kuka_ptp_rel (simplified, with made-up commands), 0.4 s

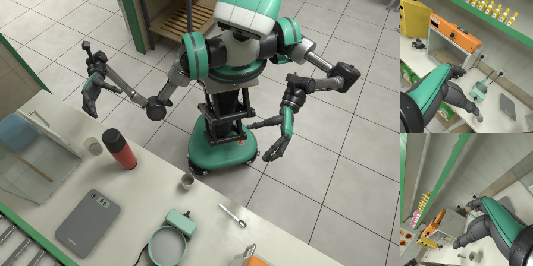R joints 27 35 88 118 78 -106 62, 258 -561 371, 81 58 -1, 58 -81 -2, 96, tips 15 -10 124, 21 103 125, 4 104 125, -12 105 122, -28 102 103. L joints 97 29 -64 104 -119 57 -73, 530 -111 373, 7 -87 -48, -100 -9 1, 96, tips 15 9 124, 21 -103 125, 4 -103 125, -13 -104 122, -28 -102 103. Torso joints 243. Camera 816 -366 1022, -48 12 -87, 24 97 0

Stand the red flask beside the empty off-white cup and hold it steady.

R: PTP_REL {A1 -9.82, A2 -5.43, A3 7.71, A4 -7.26, A5 1.09, A6 7.36, A7 -13.04}
R: GRIP(95.9)
L: PTP_REL {A1 -1.52, A2 -3.93, A3 -2.41, A4 -8.35, A5 2.16, A6 -4.60, A7 -8.69}
SET_torso({t1 1.1})
